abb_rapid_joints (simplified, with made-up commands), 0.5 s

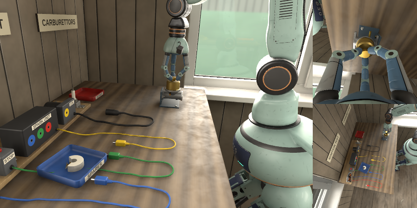R joints 25 -8 125 6 54 1, 285 -130 112, 0 0 -100, 87 -49 0, 17, tips 0 -16 145, 16 7 144, -13 9 144. Torso joints 179. Base. Camera 403 728 325, -6 -93 -36, -100 5 4
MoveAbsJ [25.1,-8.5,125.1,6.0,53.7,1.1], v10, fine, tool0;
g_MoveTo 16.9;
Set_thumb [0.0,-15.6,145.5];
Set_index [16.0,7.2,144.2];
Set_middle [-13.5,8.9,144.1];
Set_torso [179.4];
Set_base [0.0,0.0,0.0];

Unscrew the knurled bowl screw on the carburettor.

MoveAbsJ [24.8,-8.5,124.9,5.7,53.9,-62.9], v10, fine, tool0;
g_MoveTo 2.0;
Set_thumb [0.0,0.9,136.9];
Set_index [-1.1,-4.0,133.2];
Set_middle [1.6,-2.1,134.1];
Set_base [0.0,0.1,0.0];
